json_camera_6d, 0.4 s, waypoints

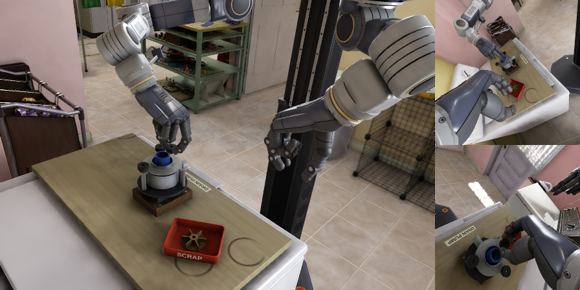R -104 0 770, -7 87 49, 91 26 -32, 18, tips 15 31 124, 24 63 125, 6 63 125, -10 43 56, -22 42 51. L 125 35 552, -8 87 49, 70 40 -59, 29, tips 15 -24 124, 24 -69 125, 6 -69 125, -10 -40 66, -21 -40 59. Base. Camera 567, 7 -87 -49
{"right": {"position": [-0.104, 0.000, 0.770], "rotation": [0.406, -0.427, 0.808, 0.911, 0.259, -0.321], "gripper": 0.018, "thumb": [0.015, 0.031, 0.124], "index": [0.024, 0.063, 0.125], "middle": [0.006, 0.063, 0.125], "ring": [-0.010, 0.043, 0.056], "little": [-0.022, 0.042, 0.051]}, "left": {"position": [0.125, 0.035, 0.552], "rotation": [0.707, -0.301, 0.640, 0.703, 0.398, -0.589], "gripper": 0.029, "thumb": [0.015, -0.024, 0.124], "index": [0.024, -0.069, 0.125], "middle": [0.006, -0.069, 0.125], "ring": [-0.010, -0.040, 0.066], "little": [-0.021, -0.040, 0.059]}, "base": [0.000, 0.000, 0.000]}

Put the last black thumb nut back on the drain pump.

{"right": {"position": [-0.077, 0.020, 0.776], "rotation": [0.280, -0.460, 0.842, 0.957, 0.200, -0.209], "gripper": 0.004, "thumb": [0.016, 0.040, 0.121], "index": [0.023, 0.059, 0.124], "middle": [0.006, 0.059, 0.124], "ring": [-0.010, 0.041, 0.057], "little": [-0.022, 0.042, 0.050]}, "left": {"position": [0.124, 0.035, 0.553], "rotation": [0.707, -0.301, 0.640, 0.703, 0.398, -0.589], "gripper": 0.029, "thumb": [0.015, -0.024, 0.124], "index": [0.025, -0.070, 0.125], "middle": [0.006, -0.069, 0.125], "ring": [-0.010, -0.040, 0.066], "little": [-0.021, -0.040, 0.060]}, "base": [0.000, 0.000, 0.000]}
